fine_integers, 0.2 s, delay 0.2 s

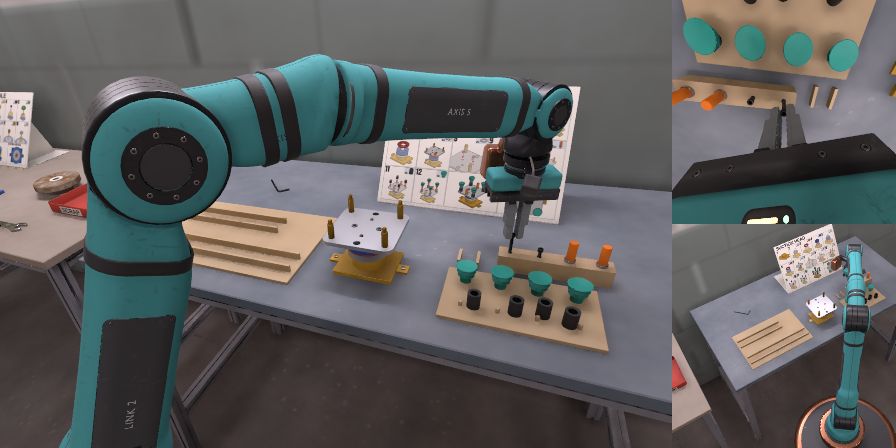R 745 -325 902, 0 0 -100, -54 84 0, 9. Camera 60 -453 1315, 68 53 -51, 58 -81 -8
74524,-32512,90222,8817,-30139,-49,859

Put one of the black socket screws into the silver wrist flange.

72869,-29055,96218,13044,-28566,-75,34
